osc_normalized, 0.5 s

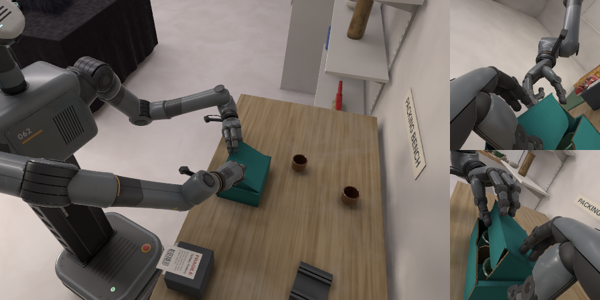R 558 253 129, -8 33 -94, 29 91 29, 48, tips 17 15 123, 27 80 125, 6 79 124, -13 40 67. L 501 366 137, 52 -63 -57, -34 46 -82, 50, tips 16 -13 124, 26 -79 125, 6 -79 125, -13 -40 66. Base. Camera 871 -308 941, -35 60 -72, 86 50 0

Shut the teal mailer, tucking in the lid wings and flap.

[-0.061, -0.007, -0.070, -0.001, -0.008, -0.024, 0.01, 0.000, 0.000, 0.000, 0.001, -0.006, 0.006, 0.000, 0.000, 0.000, 0.000, 0.000, 0.000, -0.145, 0.027, -0.030, 0.005, -0.009, -0.025, -0.01, 0.006, -0.009, -0.006, 0.000, 0.000, 0.000, 0.000, 0.000, 0.000, 0.000, 0.000, 0.000, 0.000, 0.000, 0.000]
